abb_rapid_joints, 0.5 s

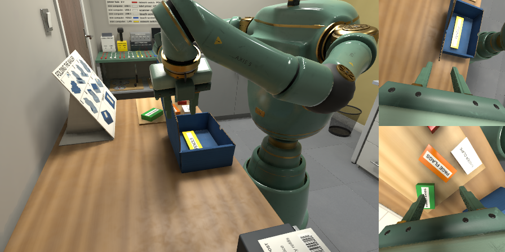R joints 101 49 -102 108 -121 95 157, 478 -230 893, -1 0 -100, -80 60 1, 79. L joints 88 35 -49 66 150 -144 -6, 578 241 1045, -13 -40 -91, -99 13 8, 44. Torso joints 279. Base. Camera 734 695 1258, -32 -82 -47, -93 36 1
T_ROB_R: MoveAbsJ [100.9,48.7,-101.6,107.6,-121.2,95.3,157.2], vmax, fine, tool0;
T_ROB_R: g_MoveTo 78.6;
T_ROB_L: MoveAbsJ [87.9,34.8,-49.4,66.3,149.7,-144.4,-6.0], vmax, fine, tool0;
T_ROB_L: g_MoveTo 44.1;
Set_torso [279.0];
Set_base [0.0,0.0,0.0];

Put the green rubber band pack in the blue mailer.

T_ROB_R: MoveAbsJ [97.2,41.6,-101.4,89.8,-119.7,92.0,161.9], vmax, fine, tool0;
T_ROB_L: MoveAbsJ [87.8,34.7,-49.4,66.2,149.6,-144.4,-6.1], vmax, fine, tool0;
Set_base [0.0,-0.1,0.0];
